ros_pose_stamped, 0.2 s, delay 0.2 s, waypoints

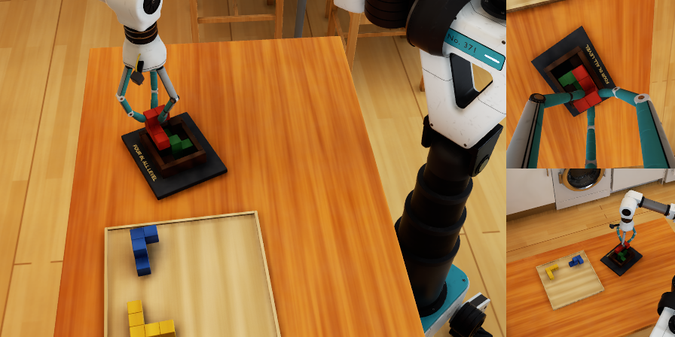R 437 -471 104, -1 -2 -100, 24 -97 2, 27, tips 0 -19 199, 20 11 200, -15 9 200. Base. Camera 982 382 1050, -46 -47 -75, -72 70 0
pose: {position: {x: 0.4370, y: -0.4708, z: 0.1040}, orientation: {x: 0.993, y: 0.118, z: -0.006, w: 0.010}}
gripper: {position: 0.0266}
thumb: {thumb_x: 0.0000, thumb_y: -0.0189, thumb_z: 0.1993}
index: {index_x: 0.0197, index_y: 0.0113, index_z: 0.1995}
middle: {middle_x: -0.0146, middle_y: 0.0095, middle_z: 0.2005}
base: {forward: 0.0000, left: 0.0000, turn_left: 0.000}

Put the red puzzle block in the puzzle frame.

pose: {position: {x: 0.4356, y: -0.4694, z: 0.0920}, orientation: {x: 0.993, y: 0.118, z: -0.006, w: 0.010}}
gripper: {position: 0.0116}
thumb: {thumb_x: 0.0000, thumb_y: -0.0086, thumb_z: 0.1961}
index: {index_x: 0.0115, index_y: 0.0076, index_z: 0.1971}
middle: {middle_x: -0.0006, middle_y: -0.0038, middle_z: 0.1940}
base: {forward: 0.0003, left: -0.0002, turn_left: 0.000}
